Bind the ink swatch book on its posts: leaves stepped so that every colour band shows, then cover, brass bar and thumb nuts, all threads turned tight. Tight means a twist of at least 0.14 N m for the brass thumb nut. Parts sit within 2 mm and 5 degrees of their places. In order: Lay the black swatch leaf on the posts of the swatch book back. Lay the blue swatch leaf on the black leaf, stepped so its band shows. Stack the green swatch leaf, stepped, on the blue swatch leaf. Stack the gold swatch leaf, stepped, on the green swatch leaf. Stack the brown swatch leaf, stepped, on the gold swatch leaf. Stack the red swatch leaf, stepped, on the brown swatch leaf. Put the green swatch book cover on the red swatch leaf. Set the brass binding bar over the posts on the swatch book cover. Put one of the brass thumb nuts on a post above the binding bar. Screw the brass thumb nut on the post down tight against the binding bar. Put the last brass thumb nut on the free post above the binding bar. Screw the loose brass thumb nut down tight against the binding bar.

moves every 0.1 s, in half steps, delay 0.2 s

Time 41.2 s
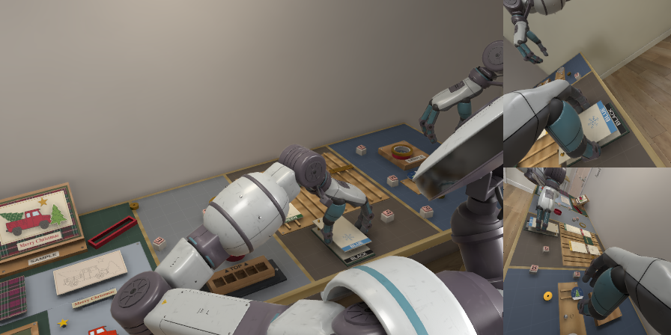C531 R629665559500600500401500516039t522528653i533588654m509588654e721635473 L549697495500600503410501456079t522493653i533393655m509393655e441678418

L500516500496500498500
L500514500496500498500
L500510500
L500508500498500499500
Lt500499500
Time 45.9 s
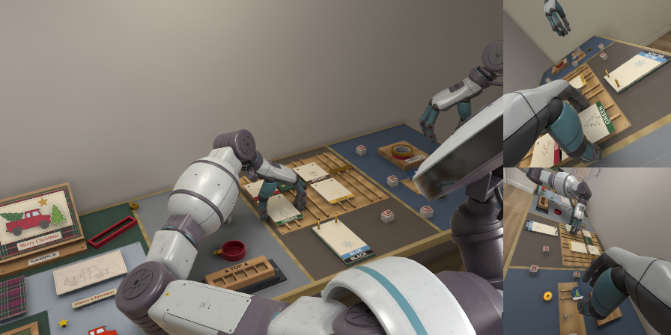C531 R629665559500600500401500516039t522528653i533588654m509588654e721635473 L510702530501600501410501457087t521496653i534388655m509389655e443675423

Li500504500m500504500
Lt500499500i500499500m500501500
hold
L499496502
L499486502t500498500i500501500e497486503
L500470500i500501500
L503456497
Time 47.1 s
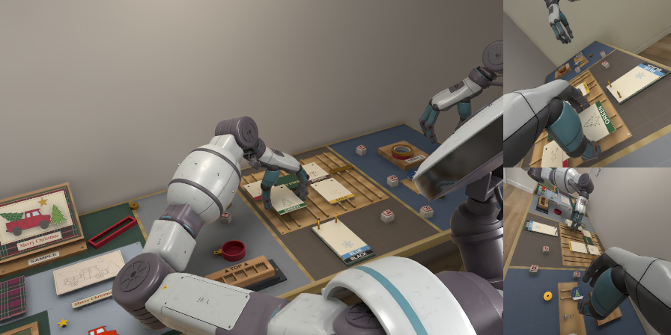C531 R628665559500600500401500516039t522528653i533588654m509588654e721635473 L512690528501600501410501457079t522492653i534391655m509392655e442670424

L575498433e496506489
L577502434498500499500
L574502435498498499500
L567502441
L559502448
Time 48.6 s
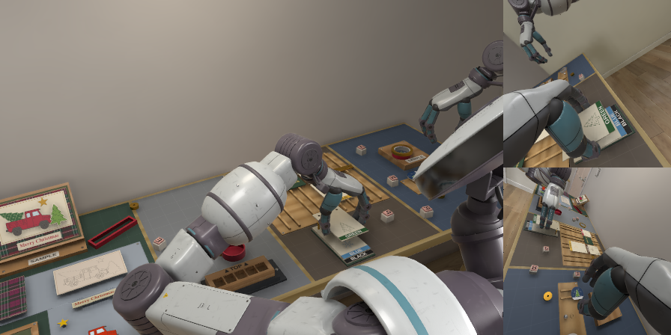C531 R629665559500600500401500516039t522528653i533588654m509588654e721635473 L547691498501600499410500455079t522492653i534391655m509392655e442675421

L498514499504500502500e494500493
L498512499
L498506499
L501508498
L501510498
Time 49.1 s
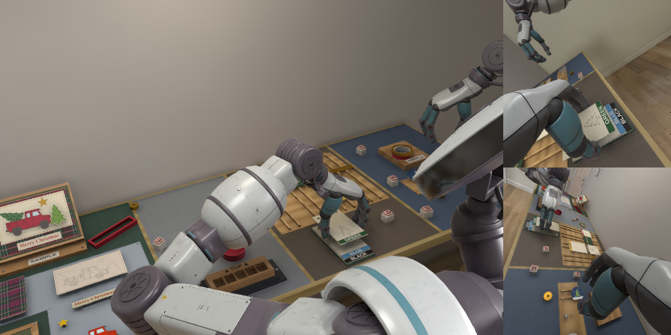C531 R628665559500600500401500516039t522528653i533588654m509588654e721635473 L547694498500600501410500455079t522492653i534391655m509392655e441676420

L501508498
L500506500
hold
L499504502
L499506502502500501500
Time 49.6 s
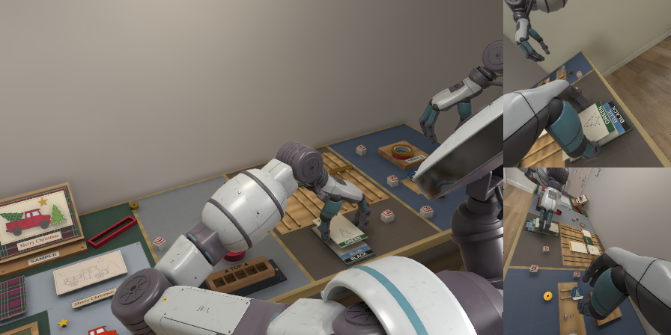C531 R629665559500600500401500516039t522528653i533588654m509588654e721635473 L547696498500600501410500455079t522492653i534391655m509392655e441677419

L500508500
hold
hold
hold
L500506500498500499500
L500514500
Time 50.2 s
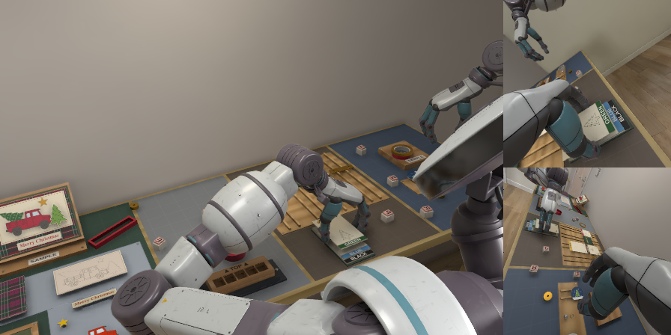C531 R629665559500600500401500516039t522528653i533588654m509588654e721635473 L547697498499600502410500455079t522492653i534391655m509392655e441678419

L500518500496500498500
L498518499496500498500
L498516499
L499512502498500499500
Lt500499500
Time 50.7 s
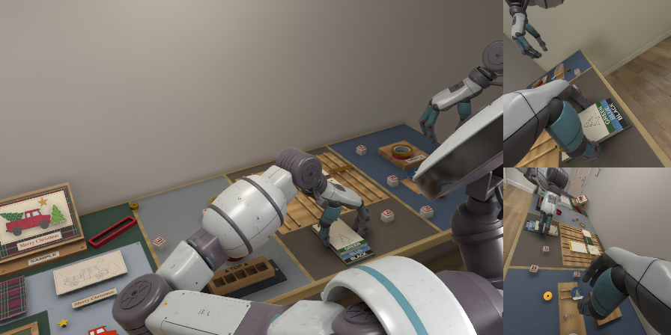C531 R629665559500600500401500516039t522528653i533588654m509588654e721635473 L547701497500600500410500456079t522492653i534391655m509392655e442679418

L500502500t500501500i500499500m500499500
L500502500
Lt500502500i500498500m500498500
Li500498500
Lt500504500i500496500m500496500
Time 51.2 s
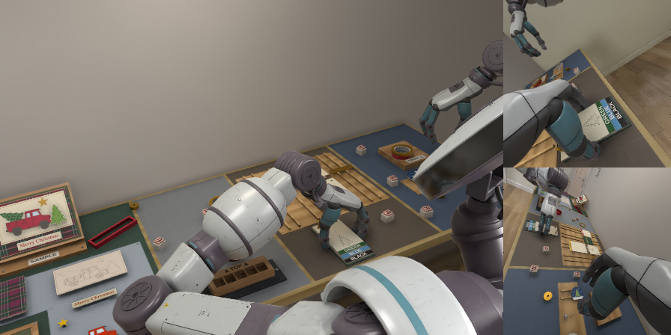C531 R629665559500600500401500516039t522528653i533588654m509588654e721635473 L547702498501600499410500456081t522492653i534391655m509391655e442680418

Lt500504500m500496500
Li500499500
L500498500
L500492500t500501500
L500480500i500499500
L500464500
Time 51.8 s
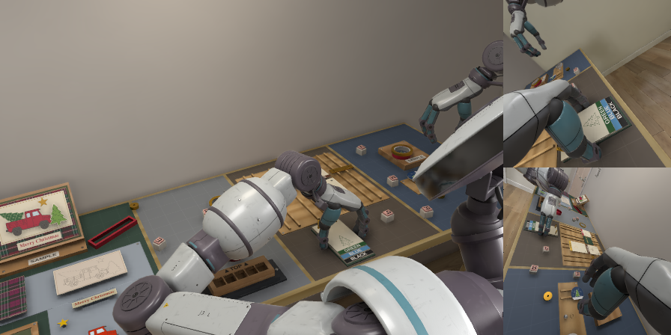C531 R629665559500600500401500516039t522528653i533588654m509588654e721635473 L547702498501600499410500456089t521497653i534387655m509387655e442680418

L501452507
L503450532
L505454562e523468550
L505472584e535472558
L506490597499502502500e542484557
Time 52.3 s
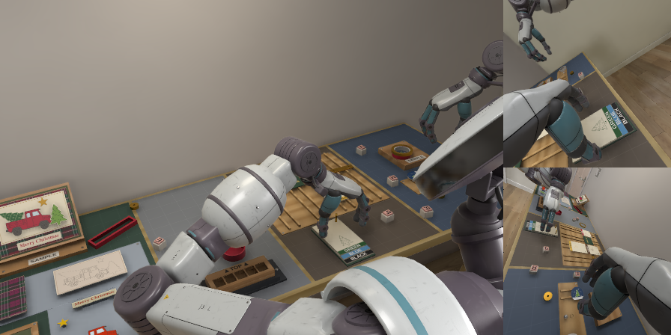C531 R628665559500600501401500516039t522528653i533588654m509588654e721635473 L547692500501600499410500456090t521497653i534387655m509387655e443676422

L506500602e548486558
L506502602e549486556
L506500602e552484555
L507502600504500502500e556484555
L507504596e554484549
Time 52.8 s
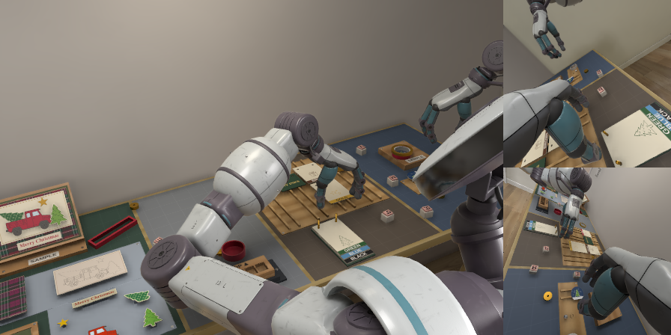C531 R628665559500600500401500516039t522528653i533588654m509588654e721635473 L548689526500600498410499456090t521497653i534387655m509387655e455670438

L505512586e550486540
L503526561504502500500
L502534534
L499532513502500501500
L498520504
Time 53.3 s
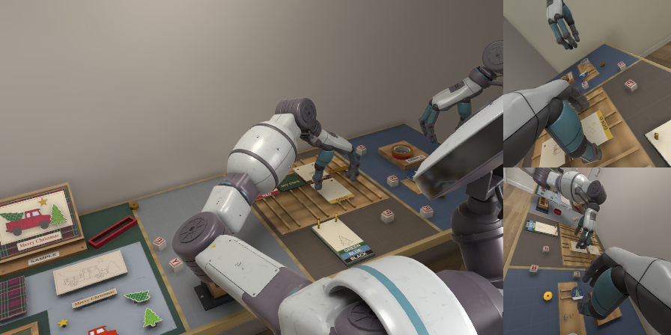C531 R629665560500600501401500516039t522528653i533588654m509588654e721635473 L549691549500600498410500457090t521497653i534386655m509387655e468667450

L500510500
L500504500
hold
hold
hold
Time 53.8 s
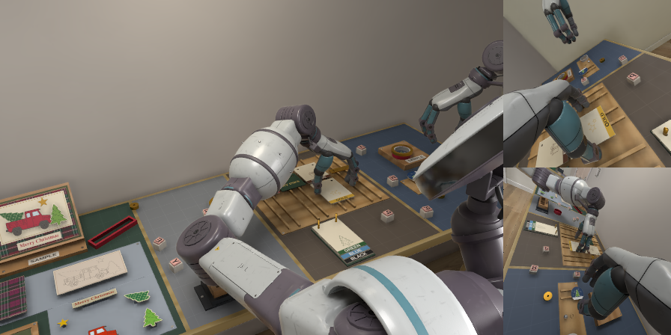C531 R629665559500600500401500516039t522528653i533588654m509588654e721635473 L549696551500600499410499457090t521497653i534386655m509387655e470669450

L503506499
L503514497
L503524499503500499500
L501526503
L499522502
L499512502t500498500i500501500m500502500
L500506500t500495500i500504500m500505500
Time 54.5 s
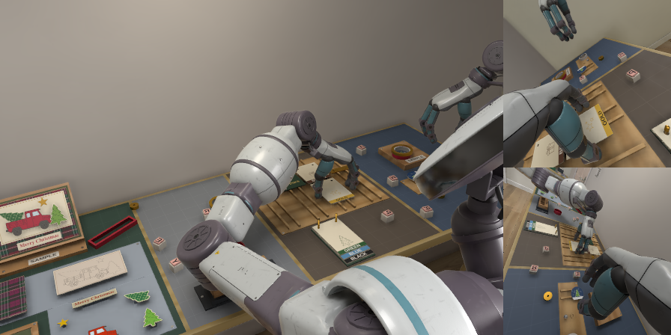C531 R629665559500600500401500516039t522528653i533588654m509588654e721635473 L550701550500600500410500457090t521497653i534386655m509387655e470672449

L500504500t500495500
Lt500495500i500504500m500505500
L499504502500500500500t500495500i500504500m500505500
Li500504500m500505500
Lt500498500i500499500m500501500
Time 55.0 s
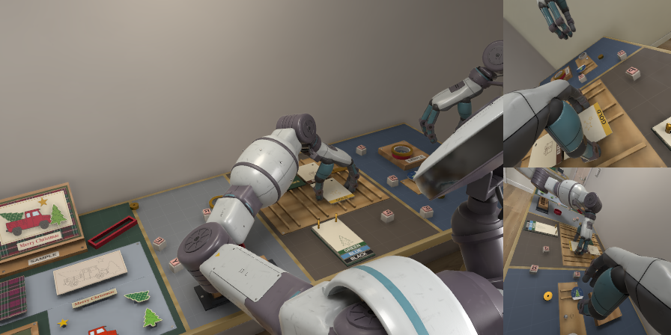C531 R629665559500600501401500516039t522528653i533588654m509588654e721635473 L550702551500600501410501457082t522493653i534390655m509390654e470673449

L500502500i500499500
L500496500m500499500
L500488500
L500470500m500501500
L500456496
L499446478e481474498
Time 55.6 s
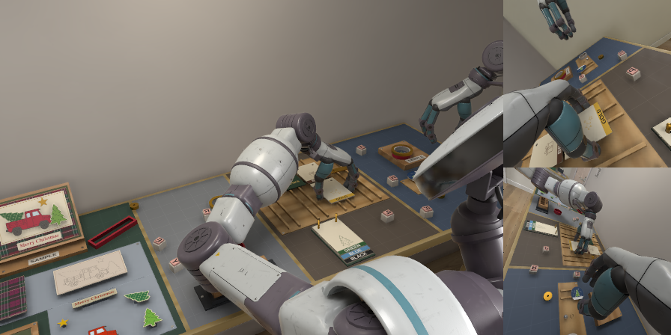C531 R628665559500600500401500516039t522528653i533588654m509588654e721635473 L550701551500600501410501457080t522492653i534392655m509392654e470672449

L496446456e466476487
L492462430
L492484408
L492498397
L490502397497498501500
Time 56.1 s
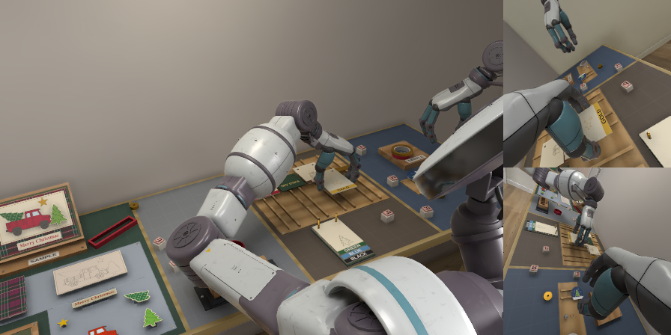C531 R629665560500600500401499516039t522528653i533588654m509588654e721635473 L549689542500600501410501457080t522492653i534391655m509392654e463668446

L490502397e445510442
L492502397e449506443
L493502406e457506449
L494506418496500498500
L494510436
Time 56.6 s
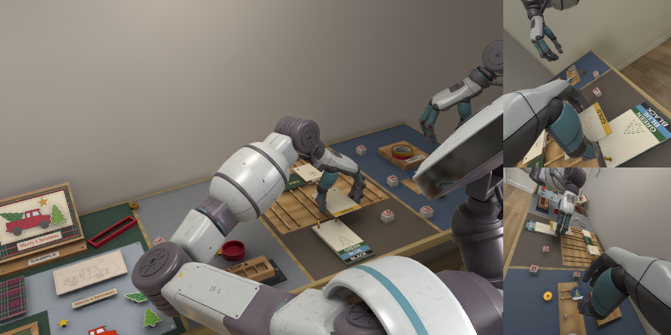C531 R629665559499600500401499516039t522528653i533588654m509588654e721635473 L547688514499600501410500456080t522492653i534391655m509392654e448671431

L497516454
L499516478497500501500
L499514493
L500508500
hold
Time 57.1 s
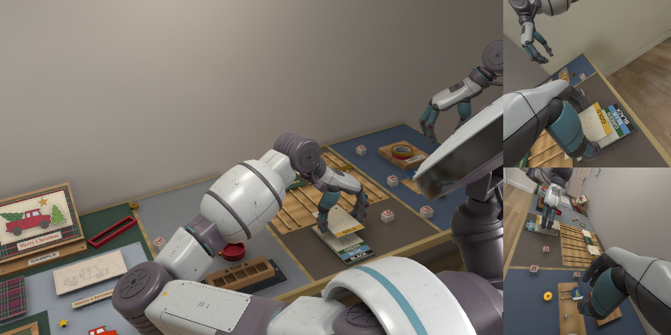C531 R628665559500600500401500516039t522528653i533588654m509588654e721635473 L546691499500600500410500456080t522492653i534391655m509392654e442674421

hold
hold
L502506501
L502510501503500499500
L503512499
L501510498503500499500
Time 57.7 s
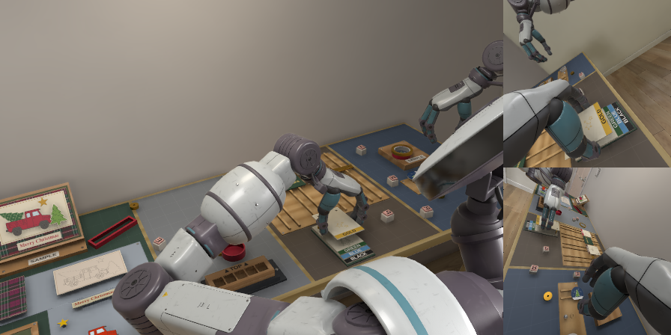C531 R629665559500600500401500516039t522528653i533588654m509588654e721635473 L546692499500600500410499456080t522492653i534391655m509392654e442675421

L500510500
L499510502
L499508502
L500506500
L501504498
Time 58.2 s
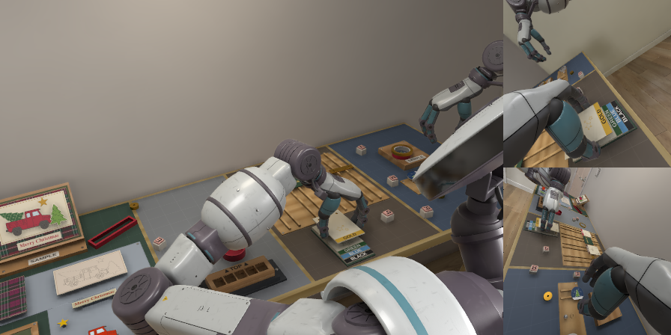C531 R628665559500600500401500516039t522528653i533588654m509588654e721635473 L546695499500600501410501456080t522492653i534391655m509392654e442677420

L501504498
L500506500
L500508500
hold
hold
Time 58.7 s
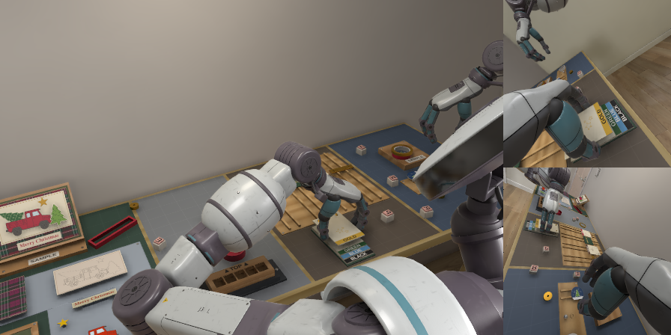C531 R629665559500600500401500516039t522528653i533588654m509588654e721635473 L546697499500600502410501456080t522492653i534391655m509392654e442678419

hold
L499506502
L499512502498500499500
L499516502495500497500
L498514499495500497500
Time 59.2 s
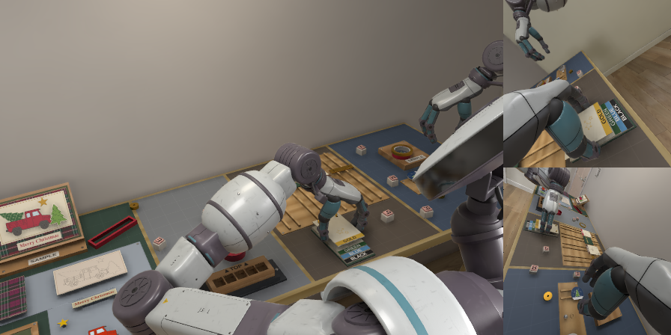C531 R629665559500600500401500516039t522528653i533588654m509588654e721635473 L546698499500600502410501456080t522492653i534391655m509392654e442678419

L498512499495498497500
L500508500
L502506501498500499500
Lt500501500m500499500
L500502500i500499500
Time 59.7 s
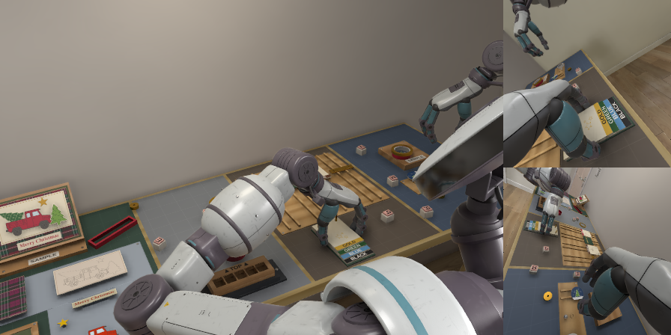C531 R628665559500600500401500516039t522528653i533588654m509588654e721635473 L546701499502600497411501455080t522492653i534391655m509392654e442680418

Lt500502500i500498500m500498500
Lm500498500
Lt500504500i500496500m500496500
Lt500504500i500496500m500496500
Li500498500
hold
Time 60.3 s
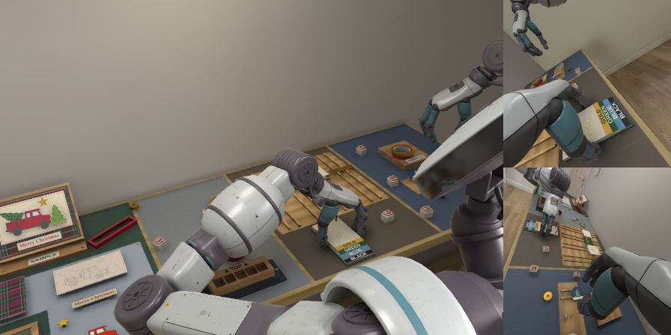C531 R629665559500600500401500516039t522528653i533588654m509588654e721635473 L546702499502600497410501456086t522495653i534388655m509389654e442680418

L500492500
L499480502
L499464502e498478510
L496452509t500497500m500502500e498470514
L485452533t500494500i500504500m500505500e502472521
L475460559502498501500t500491500i500507500m500509500e509474528
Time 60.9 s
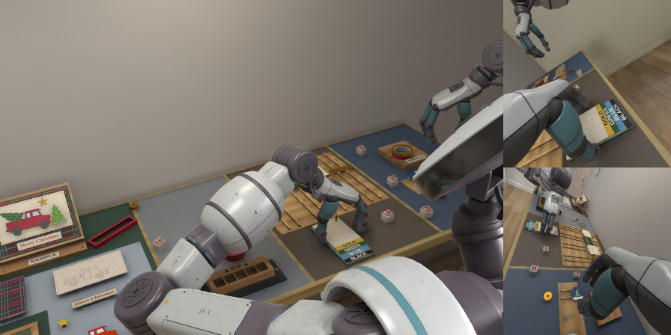C531 R628665559500600500401500516039t522528653i533588654m509588654e721635473 L546697499502600497410501455090t522497653i534387655m510387654e442678420

L468478580504496502500t500489500i500510500m500510500e513480528
L463492591508494502500t500489500i500511500m500511500e516486527
L460500592508494502500t500489500i500511500m500511500
L460500592507494503500t500490500i500511500m500511500
L460500592507494503500t500492500i500505500m500505500
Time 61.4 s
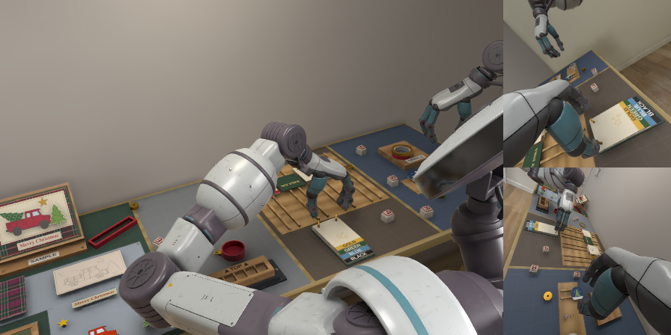C531 R629665560500600501401500516039t522528653i533588654m509588654e721635473 L539689516502600500412502453067t522485653i534397655m509398654e445672427

L462500593509496504500t500499500i500505500m500505500
L459500593509496504500t500498500i500504500e524482533
L459500593509494504500t500501500i500502500m500501500e526480534
L459502593510494502500t500499500i500501500m500501500e530482536
L461502594510494502500t500498500i500501500e533482537
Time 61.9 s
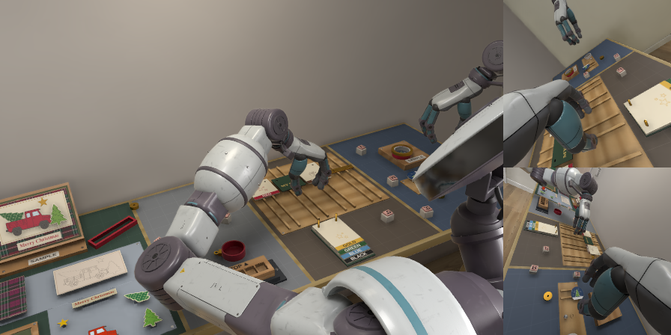C531 R629665559500600501401500516039t522528653i533588654m509588654e721635473 L528689541499600505414502450046t522476653i534409655m509410654e451669435

L461502594509494504500t500499500e537480539
L462502593509494504500t500499500e541478541
L462502588509494504500
L466506579509494504500
L475516559509494504500
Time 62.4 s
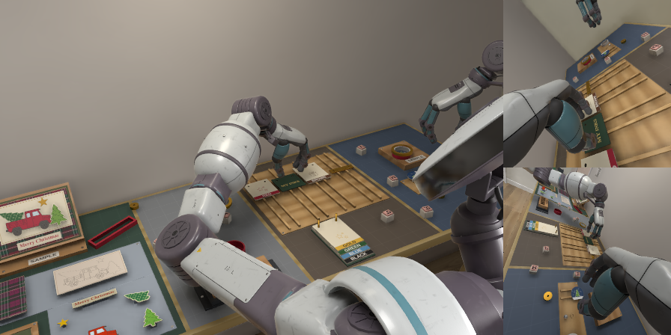C531 R628665559500600500401500516039t522528653i533588654m509588654e721635473 L517689566497599512416504445043t522474653i534411655m509411654e461663446

L484526539507494503500
L492528518507496503500
L498520504
L498510499504498502500
hold
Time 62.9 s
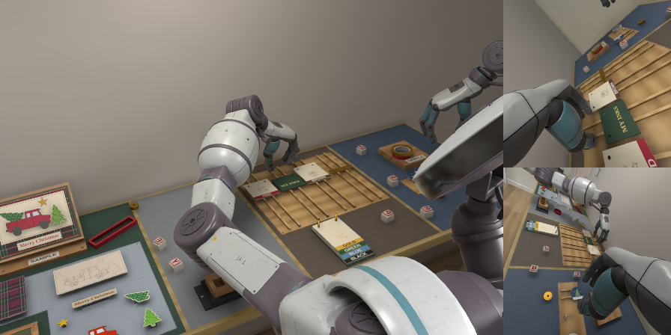C531 R629665559500600500401500516039t522528653i533588654m509588654e721635473 L511694580494598517419505442043t522474653i534411655m509411654e469662452

hold
hold
L502506501
L500514500503500499500
L500524500
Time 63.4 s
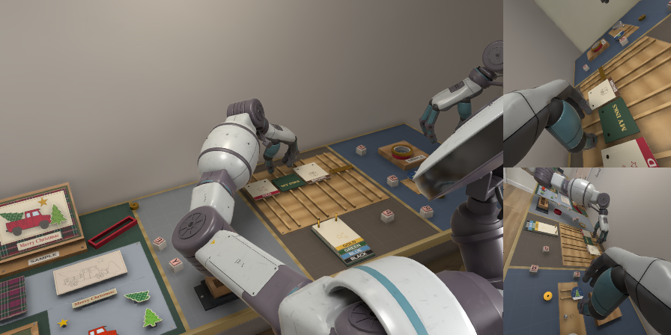C531 R629665559500600500401500516039t522528653i533588654m509588654e721635473 L511695580493598518419505441043t522474653i534411655m509411654e468663451

L500530500502500501500
L500524500
L500514500
L503506495
L506502487e487502490
